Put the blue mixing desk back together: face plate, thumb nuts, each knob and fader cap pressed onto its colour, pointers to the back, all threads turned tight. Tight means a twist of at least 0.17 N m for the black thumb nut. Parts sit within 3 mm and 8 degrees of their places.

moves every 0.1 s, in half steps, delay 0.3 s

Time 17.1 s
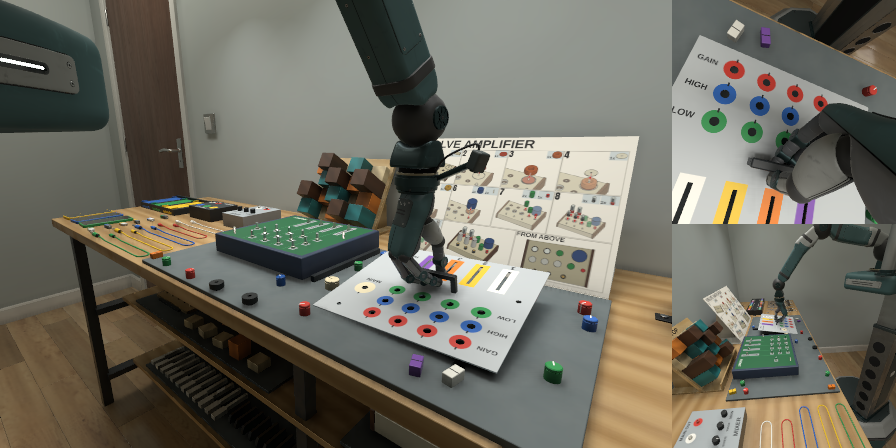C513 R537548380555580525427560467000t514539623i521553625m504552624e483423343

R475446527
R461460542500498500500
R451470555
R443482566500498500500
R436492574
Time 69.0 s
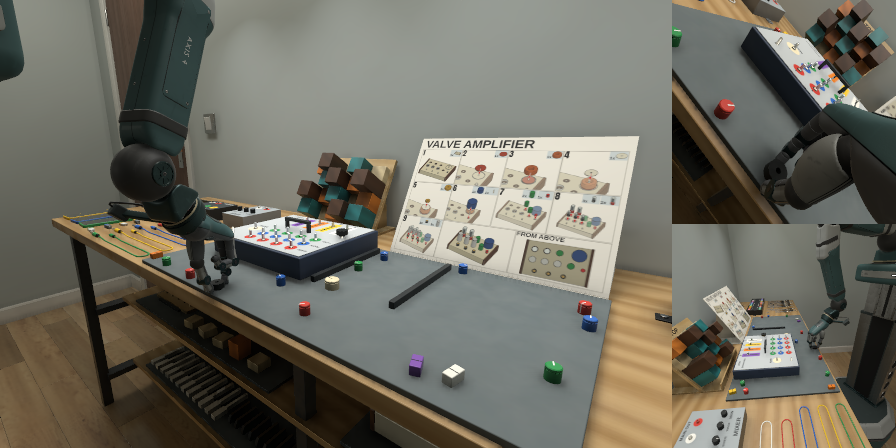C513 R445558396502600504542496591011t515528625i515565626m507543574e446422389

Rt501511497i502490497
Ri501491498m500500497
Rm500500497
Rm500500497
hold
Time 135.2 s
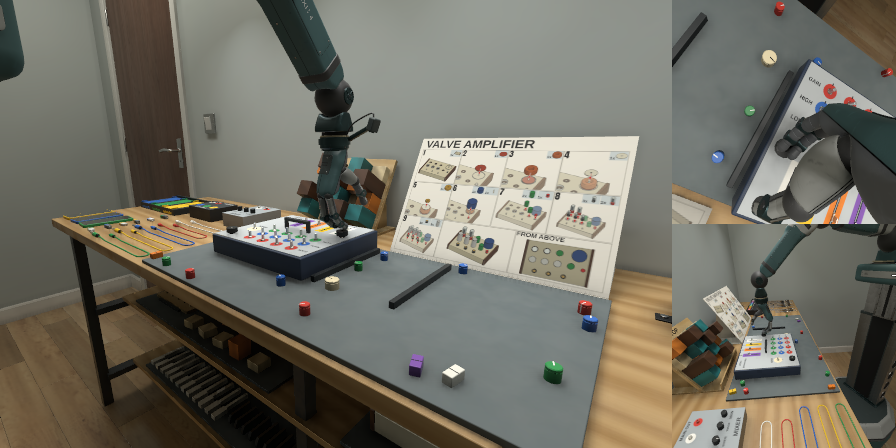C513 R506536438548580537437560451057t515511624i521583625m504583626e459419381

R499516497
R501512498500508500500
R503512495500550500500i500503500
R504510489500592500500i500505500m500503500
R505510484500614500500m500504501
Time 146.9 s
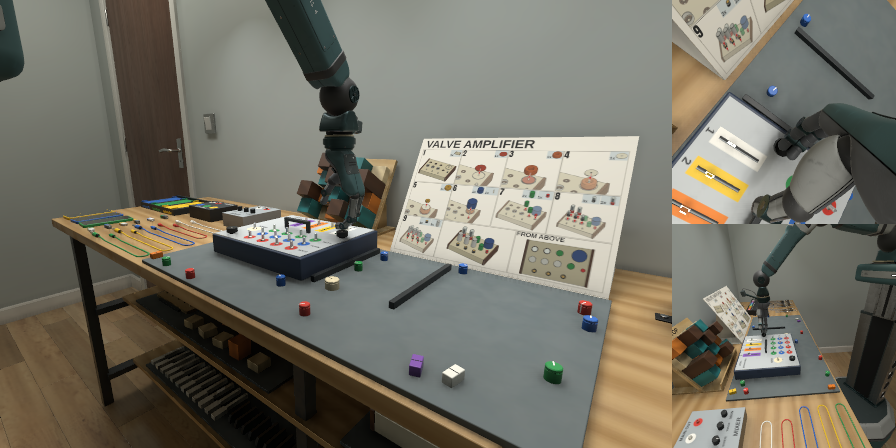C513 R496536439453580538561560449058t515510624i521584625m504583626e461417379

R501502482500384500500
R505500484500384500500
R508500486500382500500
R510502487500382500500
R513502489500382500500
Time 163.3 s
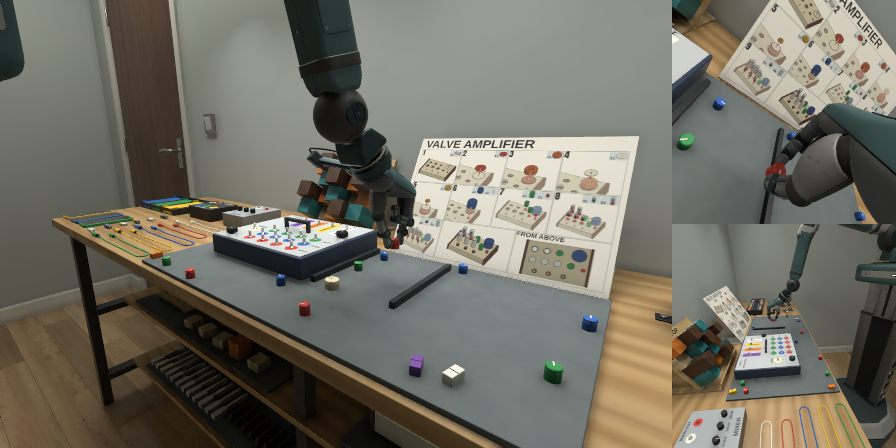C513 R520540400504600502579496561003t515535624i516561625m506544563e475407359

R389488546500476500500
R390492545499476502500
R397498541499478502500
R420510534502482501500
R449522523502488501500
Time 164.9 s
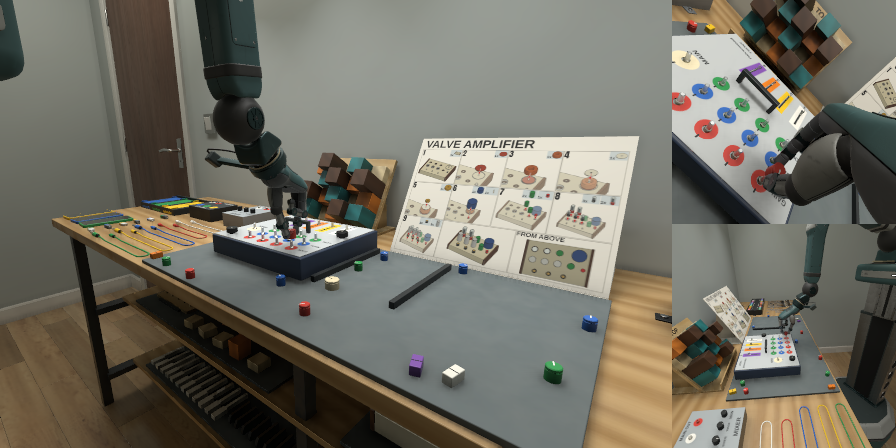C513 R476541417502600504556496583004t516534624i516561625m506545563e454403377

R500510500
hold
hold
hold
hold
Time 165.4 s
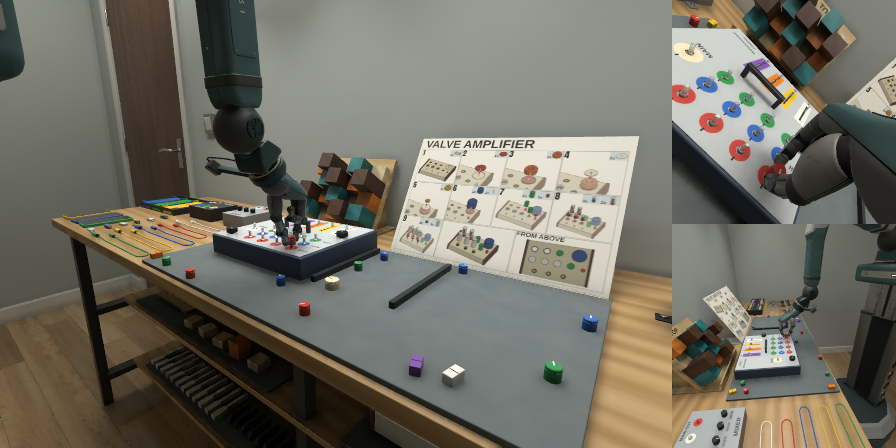C513 R476544417502600504556496583003t516535624i516561625m506545563e455406378

Rt500503499i500496499
Rt500501500i500500501
Rt500498500i500502500
Rt500497500i500503500
Rt500497500
hold
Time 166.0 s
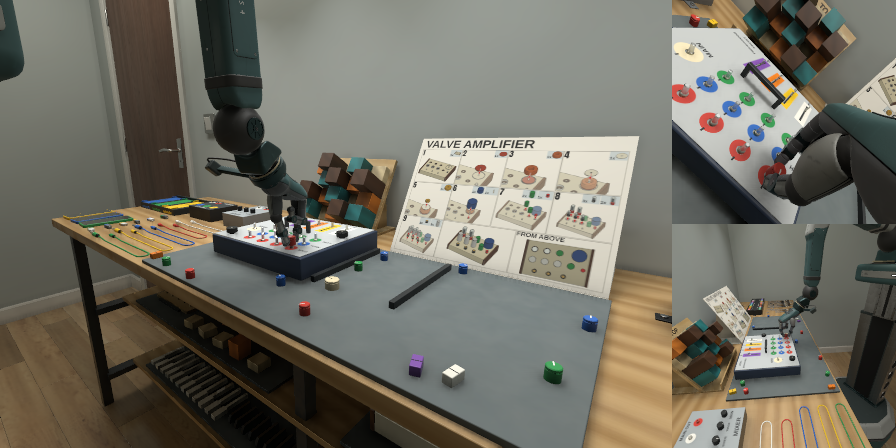C513 R476544417502600504556496583004t516534624i516562625m506545563e455406378

Rt500497500m500501503
Rm500500505
R501498503490498506500m500499508
R503496506475500515500m500499505
R507496509466500522500
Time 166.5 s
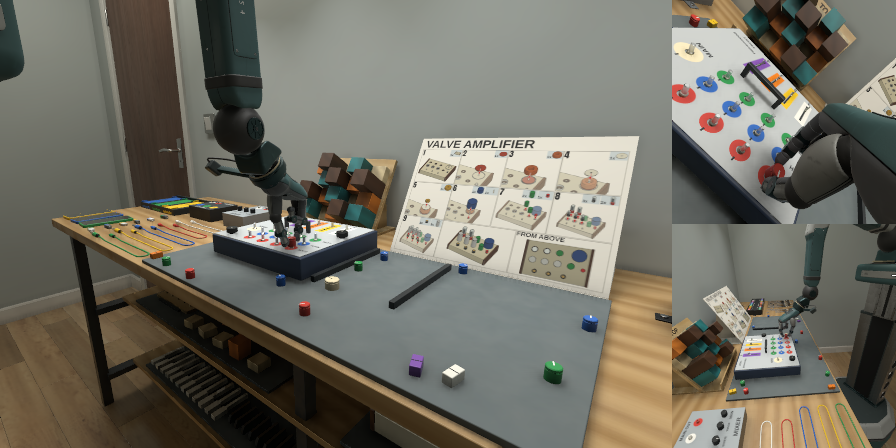C513 R476544417502600504556496583009t515531624i516565625m506545563e455406378

R507494509463500524500m500500502
R504494505470500519500m500500502
R498496499m500500502
R497500494m500500502
Rm500500502
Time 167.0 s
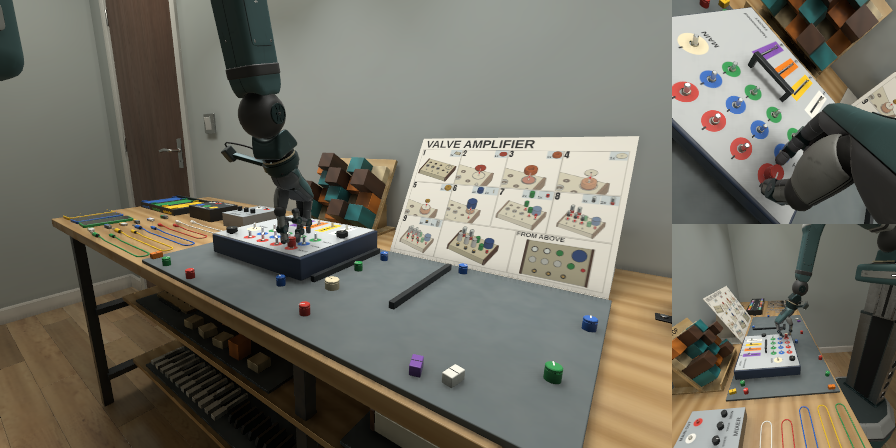C513 R476543418486597479553525581010t515529624i516565625m507544571e454403377

R501500498
hold
Rm500500501
hold
hold
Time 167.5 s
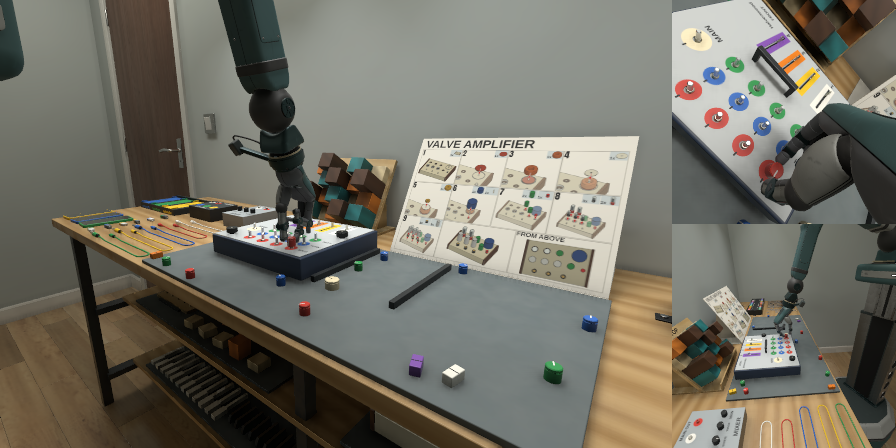C513 R476543417484596476553529580011t515529624i516565626m507544573e454403377

R502500504
R506498506499502502500i499500500
R506490506495502504500
R502482504491500507500
R501480503
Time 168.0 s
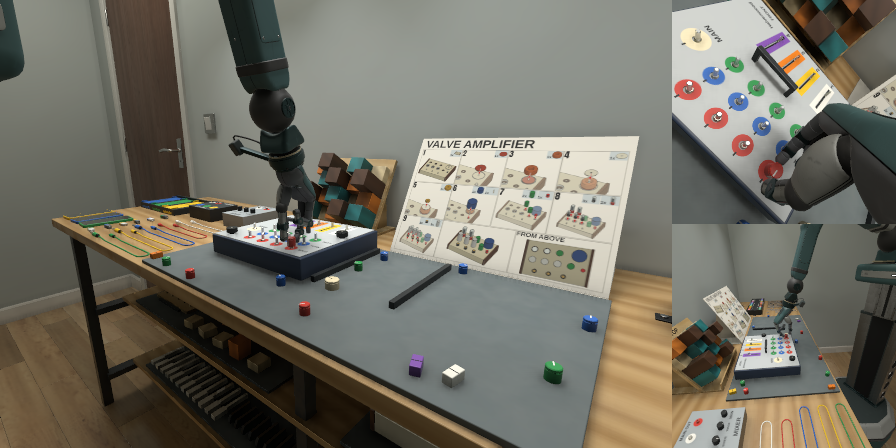C513 R476543418484596476553529580010t515529624i516565625m507544574e454403377

R502482501
R500490500
hold
R500500500
hold
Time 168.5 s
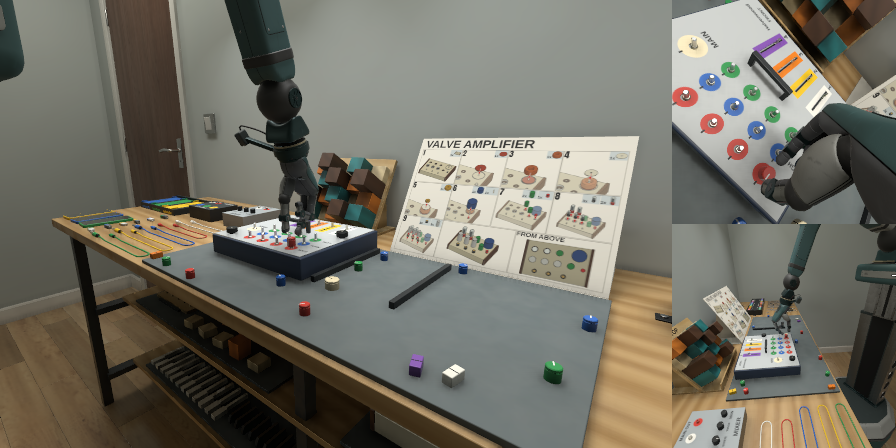C513 R477539418481594472552534578011t515529624i515565626m507544574e453400376

Rt500505500i501494500
R498500499505500496500
R499502497512500491500i501494500
R496502495520500486500t500504500i501494500
R497502494526500483500t500504500i501494500
R495502493531500479500i501494500
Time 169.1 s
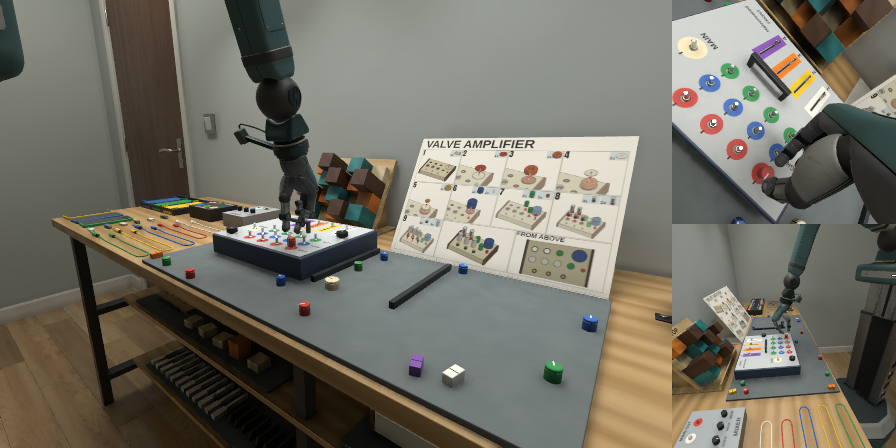C513 R477539418482595473553532579006t515532624i516562626m507544574e453400376

R495504493531500479500t499504500i500494499
R494504494527500481500t499504500
R496504495522500485500t500504500
R498504496t500505500
R500506500504500498500t500503499i500498499
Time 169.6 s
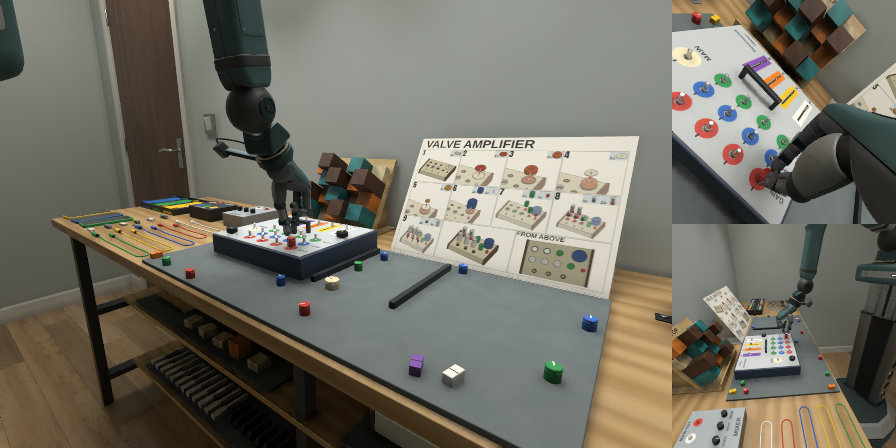C513 R476540417500600499556501583000t515538624i517552625m507544574e453401377

R500510500t501504499i501495499m500500498
R500514500m500500497
R500516500m500500497
R500522500t501507497i501492497m500500497
R500524500t501508497i501491497m500500497
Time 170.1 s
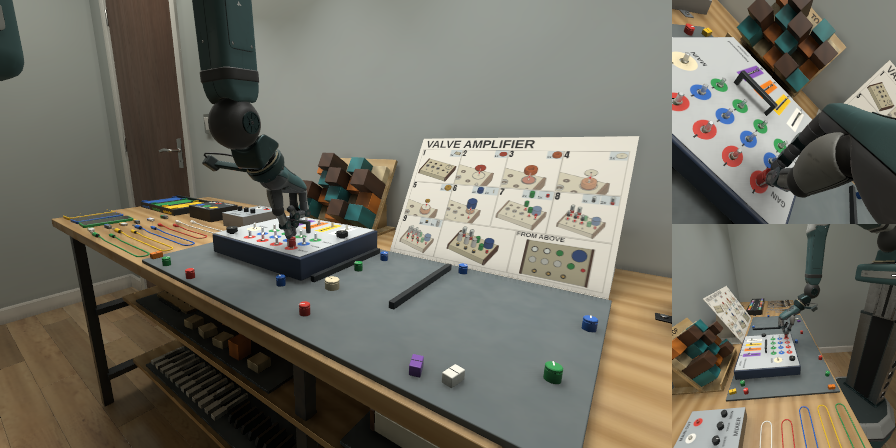C513 R476541417505600507555491583000t515540624i517552626m507544573e454404378

R502528501t501508497i501490496m500500497
Rt501509497i502488496m500500497
Rt501510497i502487495m500500497
Rt502511497i503486495m500500497
Rt502512496i503485494m500500497
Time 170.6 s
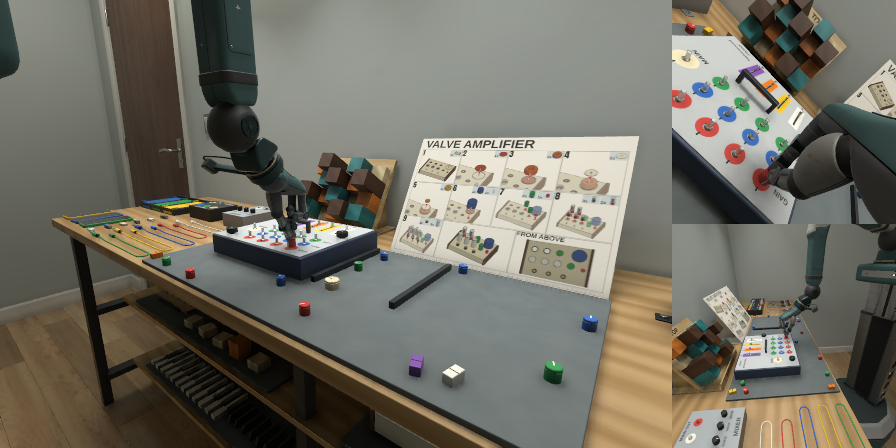C513 R476542417505600508555491583000t515541624i516553626m507544569e454405378

R501524503
R501508503t500505498i500492497m500500501
R501488498t500494500i499503499m500500506
R505476480500504500500t499487500i497512499
R511470453499508502500t500487501i498514500m500500506
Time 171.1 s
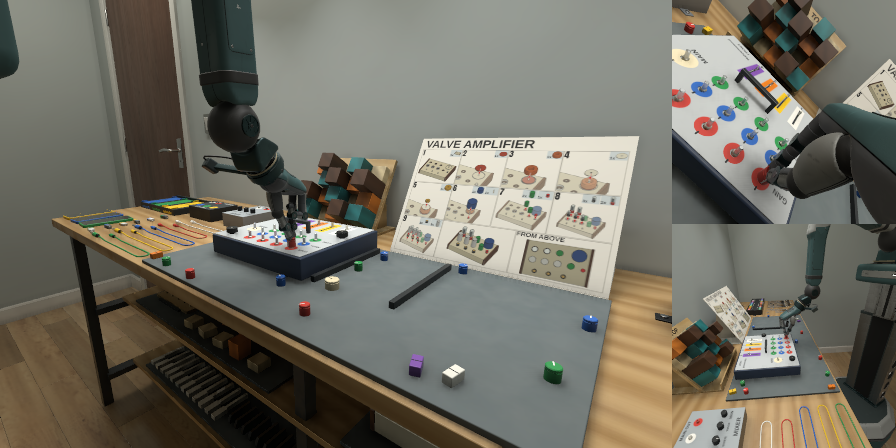C513 R476542417505600508555491583000t516542624i518553626m507544565e454404378

R518484422499514502500m500500505
R526502400497520501500m500500502
R528514389496524502500m499500502
R529520387496526502500
R528526389496526502500
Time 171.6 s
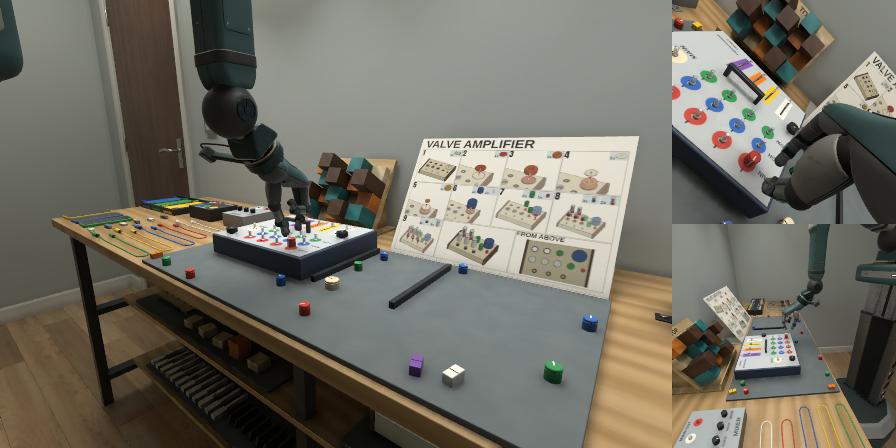C513 R479537405505600506562492578011t515528625i515565625m507544573e459399371

R527534398496526502500
R521536429497518501500
R513534459498510499500
R506522482
R503508495500502500500
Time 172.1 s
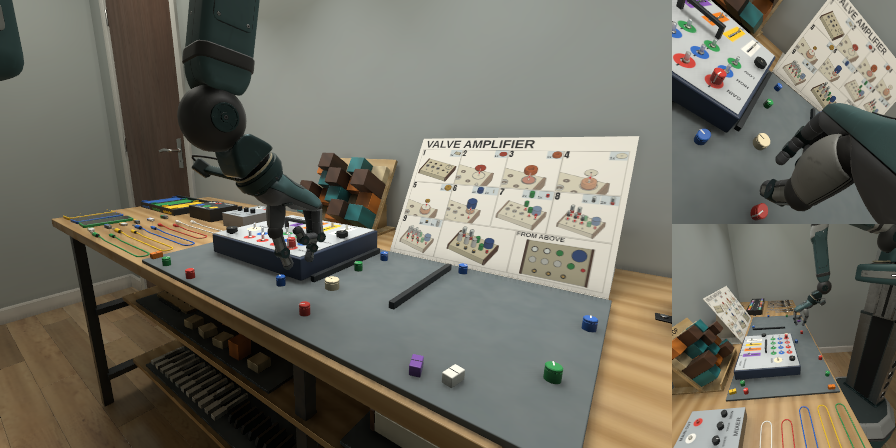C513 R485543379503600503577496563012t515527625i515566626m506544574e471404363

hold
hold
R502522497
R502544497
R502548497
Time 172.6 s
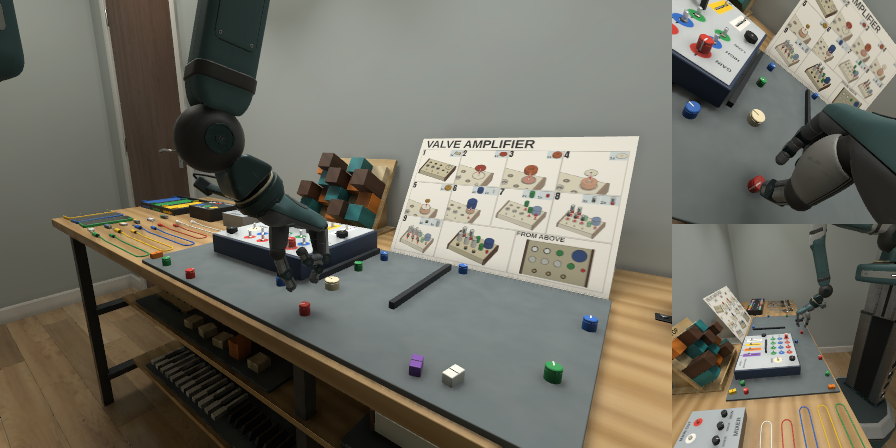C513 R486548374503600503580496559012t515527625i515566626m506544574e475409361

R501538498500500500500
R498522499
hold
hold
hold
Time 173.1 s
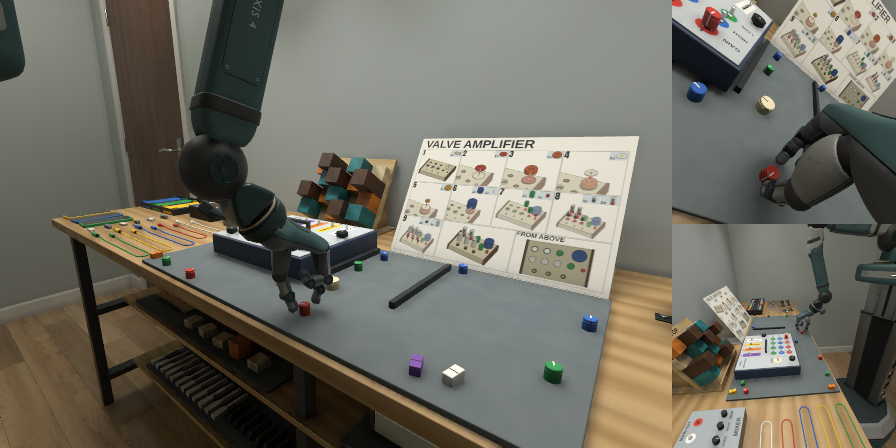C513 R487557373503600502581496559012t515527625i515566626m506544574e478419362

Rt500507500i500495500
hold
Ri500494500
Rt500506500i501494500
Rt500504499i500496499
Rt500508497i501492497m500500497
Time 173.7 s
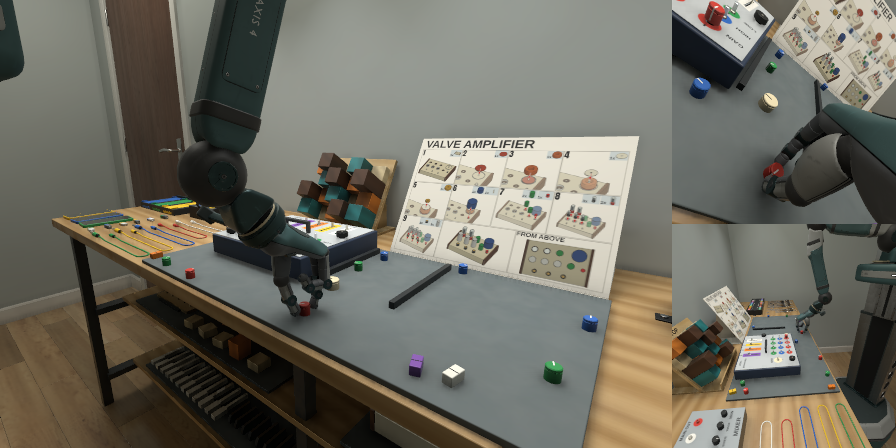C513 R487558373503600502581496559006t515532625i516562626m506544574e478420362

hold
Rt501511497i502490497
Rm500500497
Rt500508498i501493498m500500497
Rt500506499i500494499
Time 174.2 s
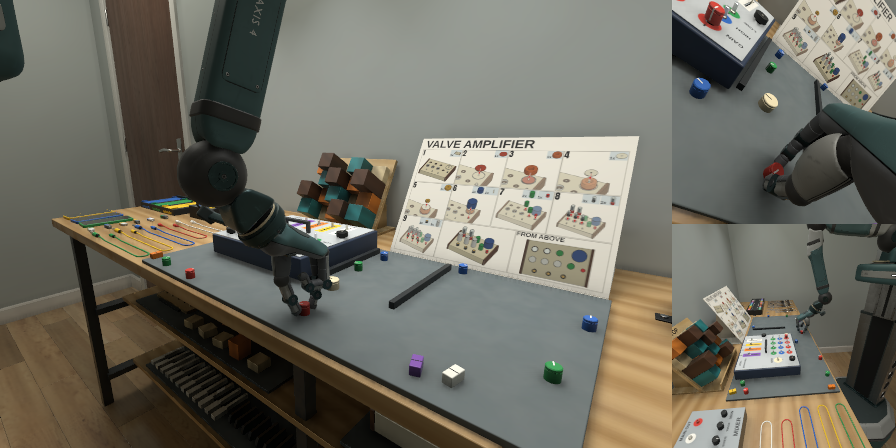C513 R487558373503600502581496559004t515533624i516560625m506544572e478420362

Rm500500497
hold
Rm500500499
hold
hold
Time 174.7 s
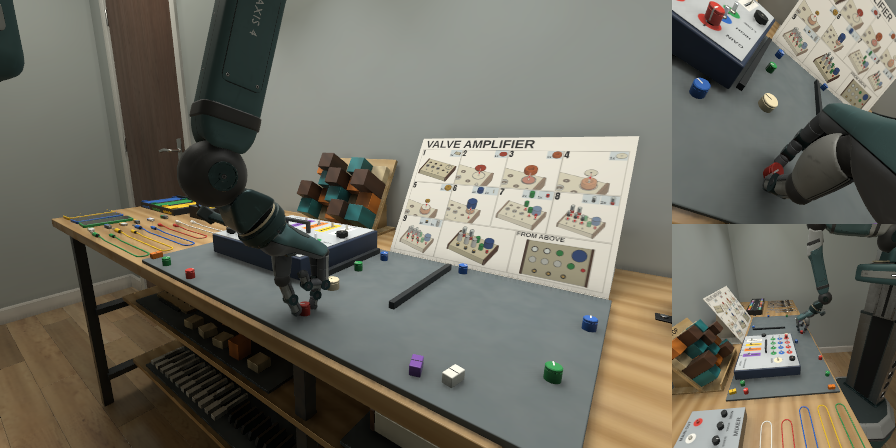C513 R487558373503600502581496559004t515533625i515561626m506544568e478420362

R500492500
R500476504
R492460521500494500500
R483454545500486500500
R475454571500480500500
R466460589499476502500
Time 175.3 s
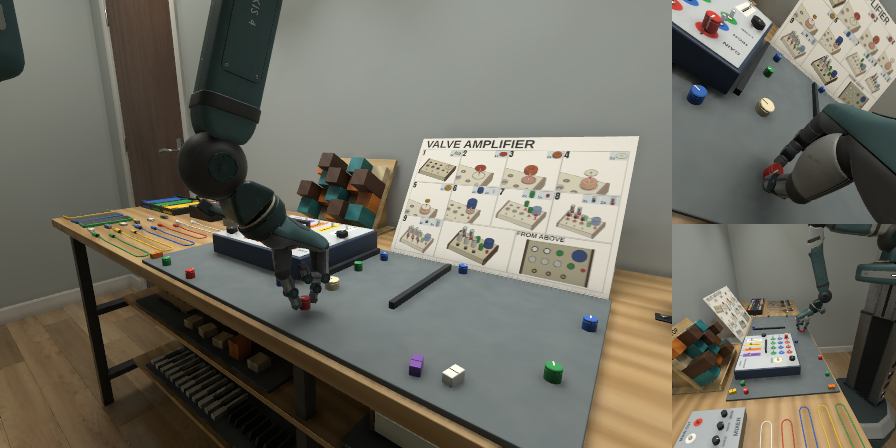C513 R486554374503600502580496560004t515533625i515561626m506544568e478417362

R460464600500474500500
R458468603500474500500
R460470604500476500500
R460472604500476500500t500508498i501492498
R460476600502478501500t501509497i502491497m500500499
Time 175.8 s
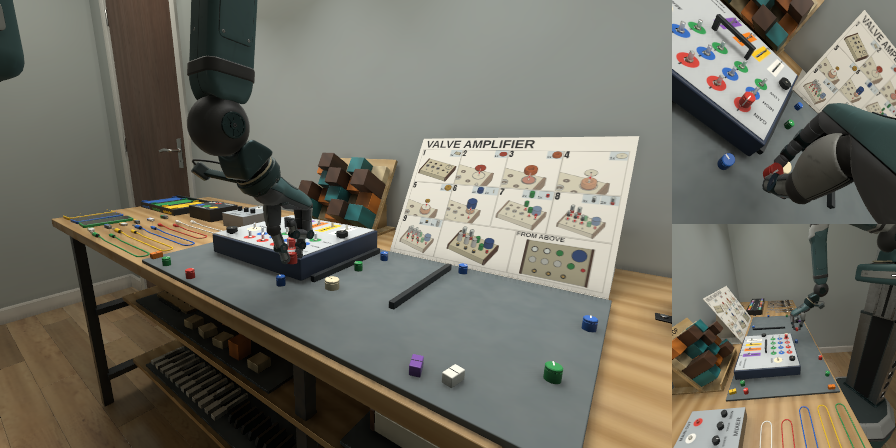C513 R479543395503600503566496575004t515533625i515561626m506544568e464404370

R462486592502482501500m500500498
R470498571502486501500t501510497i502490497m500500497
R480512542
R492516518t501509498i501492498m500501498
R496510507500498500500t500506498i500494498m500500499
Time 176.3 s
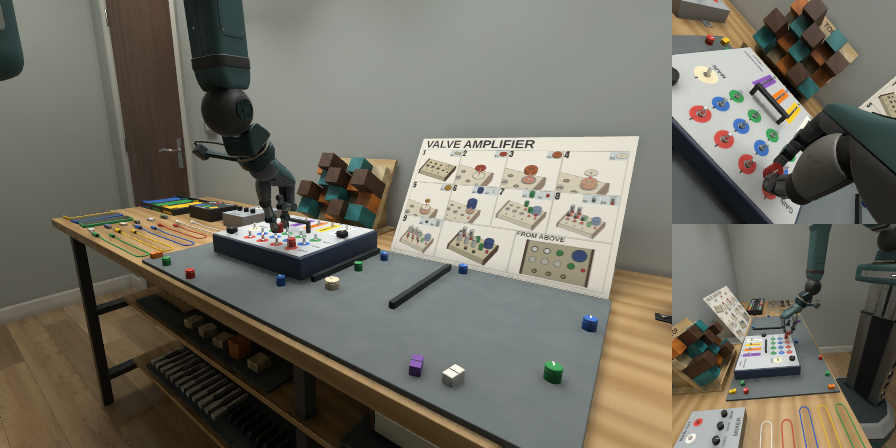C513 R469537421502600503550496587004t515534625i516560626m506544566e450399378

Rm500500501
Rm500499502
Rt501506499m500499503
R501502498
R501506498
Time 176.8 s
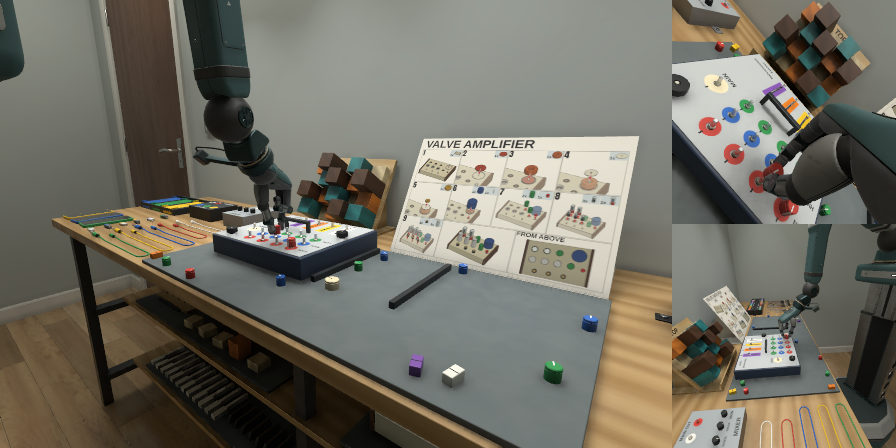C513 R467540424502600503548497588004t515533625i515561626m506544565e448402380

R501508498
R501510498
R501512498
R500516500
R500512500
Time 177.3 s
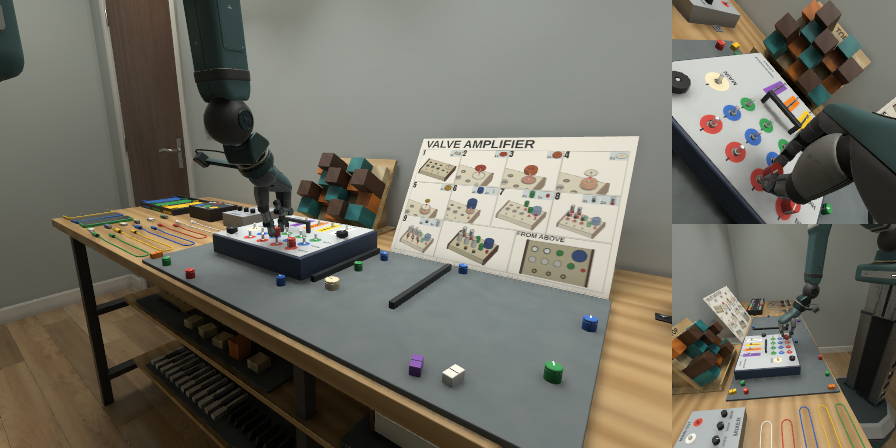C513 R468541424502600503548497588004t516533625i515561626m506544567e448403381

hold
hold
hold
Rt500503499i501497499
Rt499500500i500499500
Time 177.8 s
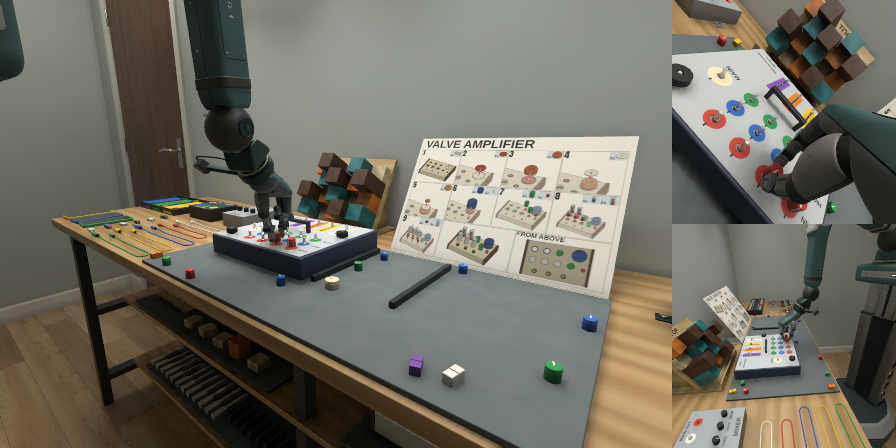C513 R468544424502600503548496588004t516533625i515560626m506544567e449405382

Rt500498500i500502500
Rt500496500i499504500
Rt500494499i499506499m500500502
Rt500496499i500504499m500499503
Rt500498500i500502500m500500505
